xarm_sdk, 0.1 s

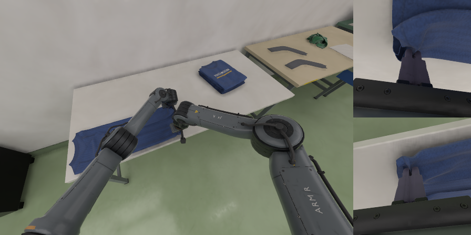R 565 37 847, 23 13 -96, -47 88 0, 3. L 746 125 850, 39 21 -90, -47 88 0, 3. Base. Head 6 57. Camera 229 7 1517, 54 5 -84, 10 -100 0
right.set_servo_cartesian([565.4, 36.9, 847.0, 179.9, 15.4, -152.1])
right.set_gripper_position(26)
left.set_servo_cartesian([746.2, 124.9, 850.3, -180.0, 26.4, -152.1])
left.set_gripper_position(28)
base.move(0.0, 0.0, 0.0)
head.move(5.7, 57.4)

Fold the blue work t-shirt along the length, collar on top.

right.set_servo_cartesian([561.7, 44.5, 867.0, 179.2, 15.1, -152.3])
right.set_gripper_position(1)
left.set_servo_cartesian([742.5, 132.6, 868.4, -180.0, 26.2, -152.2])
left.set_gripper_position(9)
base.move(0.0, 0.1, 0.0)
head.move(5.6, 57.4)
